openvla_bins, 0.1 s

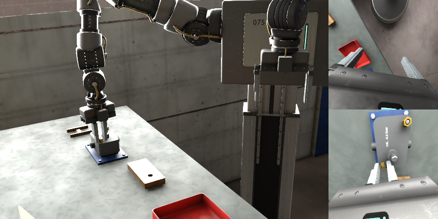R -221 99 1296, 5 94 35, 81 -24 53, 20. L 301 -32 957, 4 94 35, 97 4 -22, 110. Base. Camera 619, -4 -94 -35

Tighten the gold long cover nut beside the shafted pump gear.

128 128 128 126 88 113 47 128 128 128 128 128 128 255 128 128 128
